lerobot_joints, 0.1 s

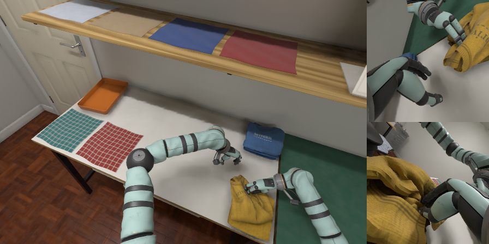R joints 70 35 -36 75 142 -96 -39, 538 -25 857, -14 38 -91, -31 86 41, 6, tips 13 29 103, 18 46 105, 3 48 106. L joints 98 57 -73 87 120 -63 2, 614 93 904, 0 0 -100, -47 89 0, 46, tips 12 -10 104, 18 -68 105, 3 -68 105. Torso joints 142. Base. Camera 119 157 1641, 64 22 -74, 37 -93 5
{"right_j1.pos": 69.9, "right_j2.pos": 34.8, "right_j3.pos": -35.7, "right_j4.pos": 75.4, "right_j5.pos": 142.5, "right_j6.pos": -96.1, "right_j7.pos": -38.7, "right_grip.pos": 7, "right_thumb_x.pos": 13.1, "right_thumb_y.pos": 28.7, "right_thumb_z.pos": 102.8, "right_index_x.pos": 18.1, "right_index_y.pos": 45.9, "right_index_z.pos": 105.3, "right_middle_x.pos": 3.3, "right_middle_y.pos": 48.3, "right_middle_z.pos": 105.8, "left_j1.pos": 97.6, "left_j2.pos": 57.5, "left_j3.pos": -72.8, "left_j4.pos": 86.8, "left_j5.pos": 120.1, "left_j6.pos": -62.6, "left_j7.pos": 2.3, "left_grip.pos": 57, "left_thumb_x.pos": 12.4, "left_thumb_y.pos": -10.0, "left_thumb_z.pos": 104.3, "left_index_x.pos": 17.6, "left_index_y.pos": -68.4, "left_index_z.pos": 105.3, "left_middle_x.pos": 3.4, "left_middle_y.pos": -68.3, "left_middle_z.pos": 105.0, "t1.pos": 142.5, "forward.pos": 0.0, "left.pos": 0.0, "turn_left.pos": 0.0}

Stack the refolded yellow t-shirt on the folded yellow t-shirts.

{"right_j1.pos": 69.8, "right_j2.pos": 34.8, "right_j3.pos": -35.7, "right_j4.pos": 75.5, "right_j5.pos": 142.5, "right_j6.pos": -96.0, "right_j7.pos": -38.7, "right_grip.pos": 63, "right_thumb_x.pos": 13.1, "right_thumb_y.pos": 4.7, "right_thumb_z.pos": 103.8, "right_index_x.pos": 17.1, "right_index_y.pos": 72.9, "right_index_z.pos": 104.3, "right_middle_x.pos": 4.3, "right_middle_y.pos": 69.3, "right_middle_z.pos": 104.8, "left_j1.pos": 97.7, "left_j2.pos": 57.4, "left_j3.pos": -72.8, "left_j4.pos": 86.7, "left_j5.pos": 120.1, "left_j6.pos": -62.6, "left_j7.pos": 2.4, "left_grip.pos": 57, "left_thumb_x.pos": 12.5, "left_thumb_y.pos": -9.7, "left_thumb_z.pos": 104.3, "left_index_x.pos": 17.5, "left_index_y.pos": -68.8, "left_index_z.pos": 105.3, "left_middle_x.pos": 3.4, "left_middle_y.pos": -68.9, "left_middle_z.pos": 105.0, "t1.pos": 142.4, "forward.pos": 0.1, "left.pos": 0.1, "turn_left.pos": 0.0}
